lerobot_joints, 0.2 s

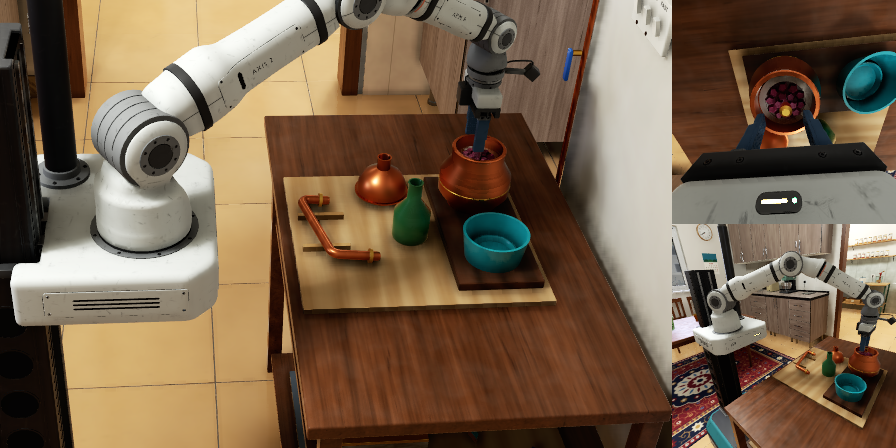R joints -30 63 57 0 60 30, 676 361 178, -1 0 -100, 0 -100 0, 54. Torso joints 595. Base. Camera 131 -1398 1263, 13 80 -58, 99 -12 6
{"j1.pos": -30.3, "j2.pos": 63.2, "j3.pos": 56.6, "j4.pos": 0.3, "j5.pos": 60.4, "j6.pos": 30.0, "grip.pos": 49, "t1.pos": 595.1, "forward.pos": 0.0, "left.pos": 0.0, "turn_left.pos": 0.0}

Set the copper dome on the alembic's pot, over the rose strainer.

{"j1.pos": -33.4, "j2.pos": 57.4, "j3.pos": 67.6, "j4.pos": 0.3, "j5.pos": 55.3, "j6.pos": 33.0, "grip.pos": 52, "t1.pos": 595.0, "forward.pos": 0.2, "left.pos": 0.0, "turn_left.pos": 0.0}
